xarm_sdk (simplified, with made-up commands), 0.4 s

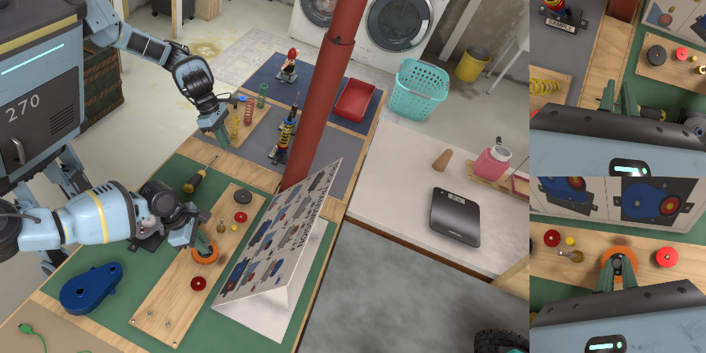R 609 -47 53, 51 20 -84, 37 -93 0, 14. L 491 285 116, 51 2 -86, 6 -100 1, 12. Base. Camera 841 -521 884, -17 68 -71, 91 39 16
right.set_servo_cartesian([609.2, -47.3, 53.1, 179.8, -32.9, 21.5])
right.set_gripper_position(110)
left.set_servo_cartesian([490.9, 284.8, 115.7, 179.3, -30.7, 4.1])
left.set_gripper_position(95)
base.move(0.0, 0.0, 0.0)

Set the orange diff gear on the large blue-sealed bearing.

right.set_servo_cartesian([608.6, -47.4, 61.1, 179.9, -32.9, 21.5])
right.set_gripper_position(0)
left.set_servo_cartesian([490.9, 284.8, 115.6, 179.3, -30.6, 4.1])
base.move(0.1, -0.2, 0.0)
